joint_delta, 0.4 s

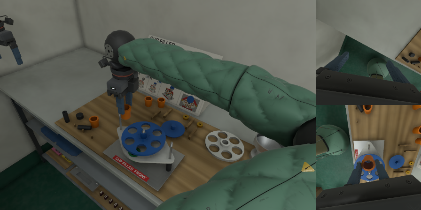R joints 119 50 -106 121 -71 86 -19, 634 -188 217, 0 0 -100, 100 -7 0, 39. L joints 114 64 -101 107 103 -97 43, 714 404 238, 0 0 -100, 0 -100 0, 110. Torso joints 525. Base. Camera 167 -450 647, 75 24 -62, 33 -94 4

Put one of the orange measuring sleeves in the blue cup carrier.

R471529480521455480493494 L500501500500500500499500 B500500500
